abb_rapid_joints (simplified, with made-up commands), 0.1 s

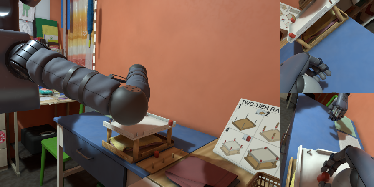R joints 48 69 -46 122 91 -65 -17, 435 -222 174, 0 0 -100, 46 89 0, 14, tips 15 32 124, 24 62 125, 6 60 125, -10 42 56, -22 42 51. L joints 71 42 -78 82 107 -65 -58, 555 144 97, 0 0 -100, -1 100 0, 36, tips 15 -22 124, 21 -72 125, 4 -72 125, -12 -73 122, -27 -74 109. Torso joints 673. Base. Camera -139 -875 432, 70 69 -18, 71 -70 7
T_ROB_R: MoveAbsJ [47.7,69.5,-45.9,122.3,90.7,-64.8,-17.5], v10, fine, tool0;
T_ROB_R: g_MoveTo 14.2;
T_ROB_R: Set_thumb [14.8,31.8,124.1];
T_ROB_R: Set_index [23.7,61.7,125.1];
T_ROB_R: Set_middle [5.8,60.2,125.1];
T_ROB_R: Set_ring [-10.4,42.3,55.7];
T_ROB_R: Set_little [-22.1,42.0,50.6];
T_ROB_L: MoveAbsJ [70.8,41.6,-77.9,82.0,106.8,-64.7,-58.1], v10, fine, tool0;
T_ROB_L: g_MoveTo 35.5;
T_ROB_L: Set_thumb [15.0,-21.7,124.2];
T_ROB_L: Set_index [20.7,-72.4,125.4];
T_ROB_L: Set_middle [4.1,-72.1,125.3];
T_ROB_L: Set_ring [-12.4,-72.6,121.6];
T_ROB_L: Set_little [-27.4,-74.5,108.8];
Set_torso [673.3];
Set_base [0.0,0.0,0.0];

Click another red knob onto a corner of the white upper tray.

T_ROB_R: MoveAbsJ [49.7,64.0,-47.0,121.5,91.9,-68.7,-22.2], v300, fine, tool0;
T_ROB_R: g_MoveTo 0.1;
T_ROB_R: Set_thumb [16.3,42.6,121.0];
T_ROB_R: Set_index [22.9,56.6,123.5];
T_ROB_R: Set_middle [6.3,55.5,123.0];
T_ROB_R: Set_ring [-10.6,42.5,55.6];
T_ROB_R: Set_little [-21.3,41.1,51.3];
T_ROB_L: g_MoveTo 35.3;
T_ROB_L: Set_thumb [15.3,-21.9,124.2];
T_ROB_L: Set_index [20.7,-72.0,125.4];
T_ROB_L: Set_middle [4.2,-71.5,125.2];
T_ROB_L: Set_little [-27.3,-73.8,108.8];
Set_base [0.3,0.0,0.0];
